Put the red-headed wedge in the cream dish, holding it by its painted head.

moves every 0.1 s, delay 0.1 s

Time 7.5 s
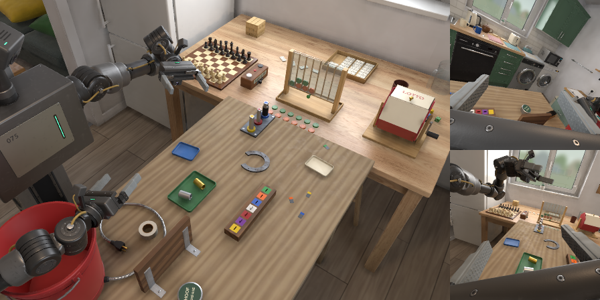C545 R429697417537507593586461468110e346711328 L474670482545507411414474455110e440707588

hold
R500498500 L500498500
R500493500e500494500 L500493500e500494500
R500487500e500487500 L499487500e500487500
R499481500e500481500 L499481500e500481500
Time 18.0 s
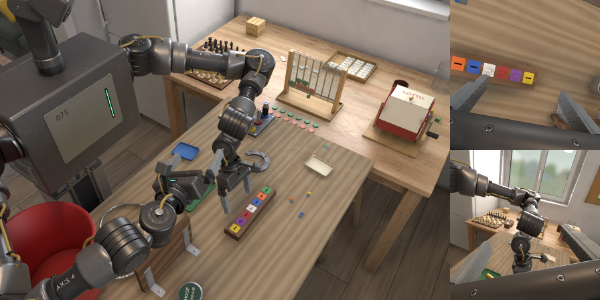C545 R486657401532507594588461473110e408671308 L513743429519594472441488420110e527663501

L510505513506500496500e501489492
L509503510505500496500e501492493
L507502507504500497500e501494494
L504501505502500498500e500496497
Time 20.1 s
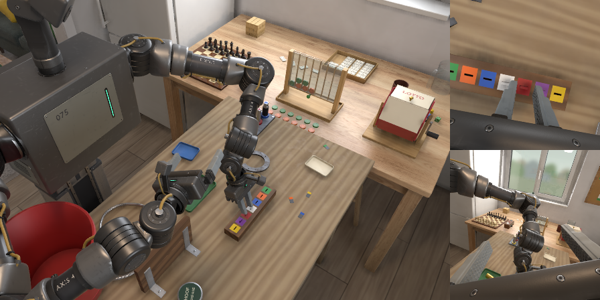C545 R486657401532507594588461473110e408671308 L521762434526595482442500419026e526668497

L500512500
L500509500
L500507500
hold
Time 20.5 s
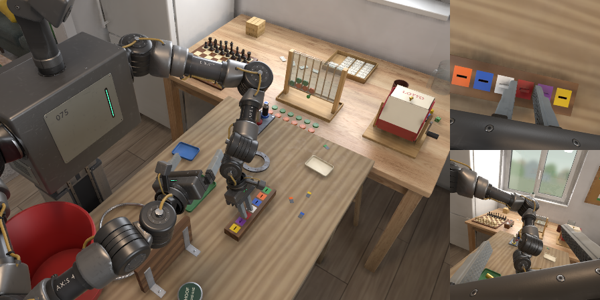C545 R486657401532507594588461473110e408671308 L521767434526595482442500419026e525672497

L500501500
hold
L500500500500500500474
hold
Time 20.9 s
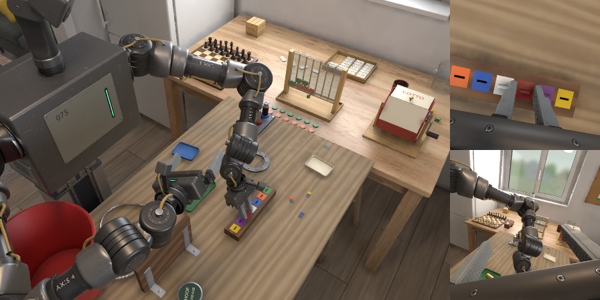C545 R486657401532507594588461473110e408671308 L521768434526595482442500419026e525673498

hold
hold
L500498500
L500495500
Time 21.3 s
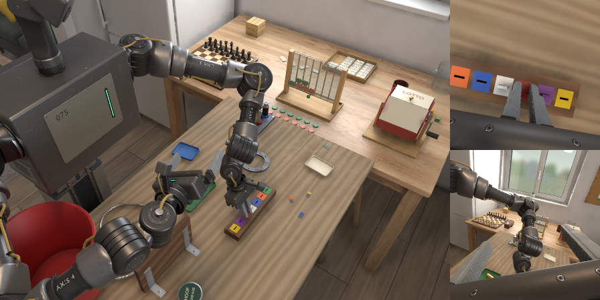C545 R486657401532507594588461473110e408671308 L521768434526595482442500419013e525673497

L500491500
L500488500
L500485500
L499482500e503486497
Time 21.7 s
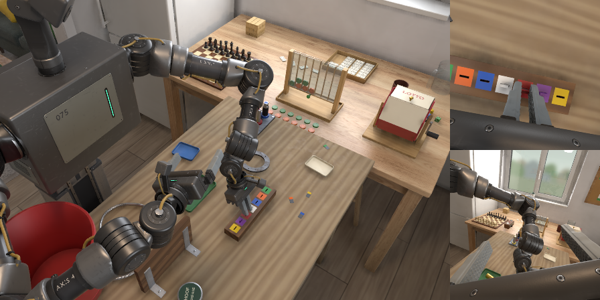C545 R486657401532507594588461473110e408671308 L521764434526595481442500419013e526670498

L499484500e503487498
Le501494498
hold
hold
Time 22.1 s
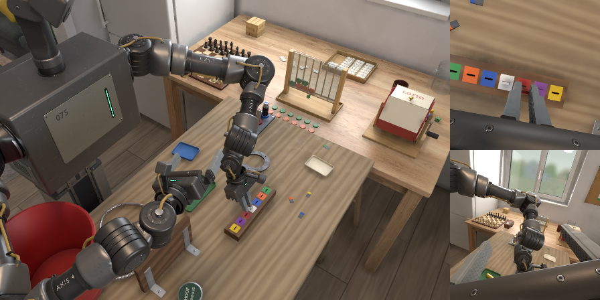C545 R486657401532507594588461473110e408671308 L521759434526595482442500419013e527666497

hold
L511495508500498499500
L522489517500495499500
L532487525499493499500
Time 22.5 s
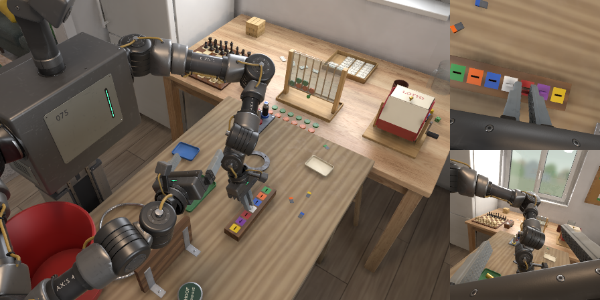C545 R486657401532507594588461473110e408671308 L524757436527595482443501418013e527666498

L538489530499492499500
L541492533499491498500
L542494533499490498500e496489531
L543496533500490498500e496490527
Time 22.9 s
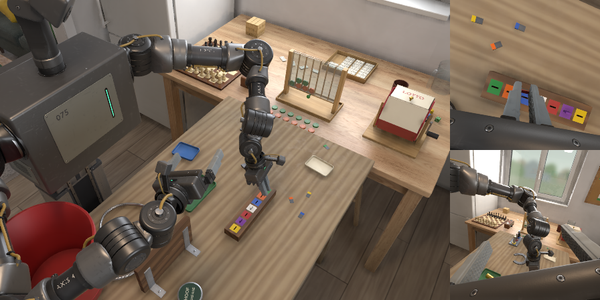C545 R486657401532507594588461473110e408671308 L540753449530594485454500411013e526661513

L542497533500491498500
L541499533499491498500
L543500534499490498500
L543501534500490498500
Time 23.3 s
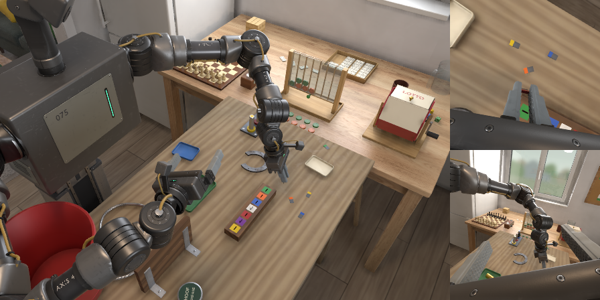C545 R486657401532507594588461473110e408671308 L558752463535593488467501406013e524659523

L542502534500491498500
L542504534499491498500
L542505533499490498500
L541507533500490498500
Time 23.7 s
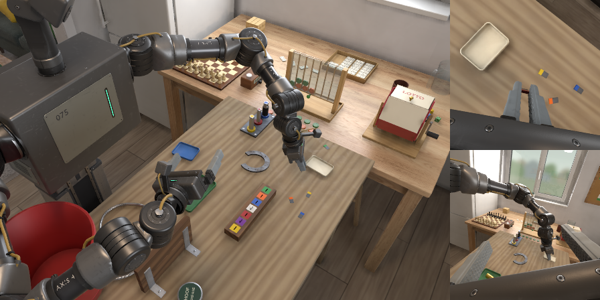C545 R486657401532507594588461473110e408671308 L577754477538592493480500402013e522659528

L541509532500491498500e502505492
L539511530499491498500e503507488
L535512527499492498500
L527513521500493498500
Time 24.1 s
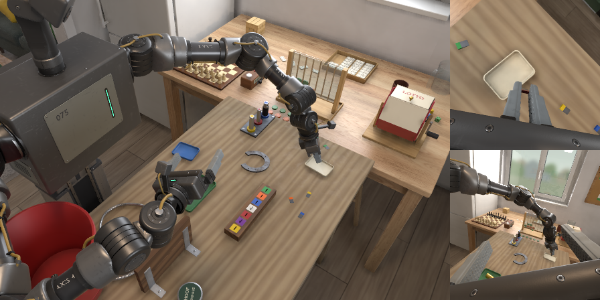C545 R486657401532507594588461473110e408671308 L594758491540592497494500400013e523662525

L519513515500495498500
L509508507
L503503502500499499500
hold
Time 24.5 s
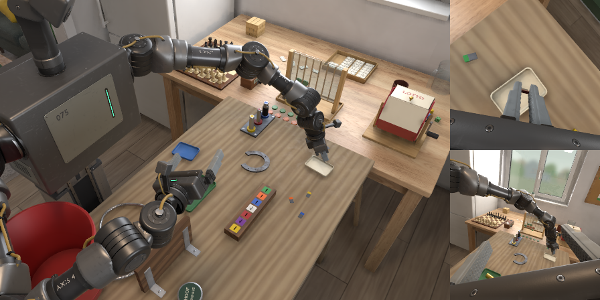C545 R486657401532507594588461473110e408671308 L601762496542591499500499400013e523667520

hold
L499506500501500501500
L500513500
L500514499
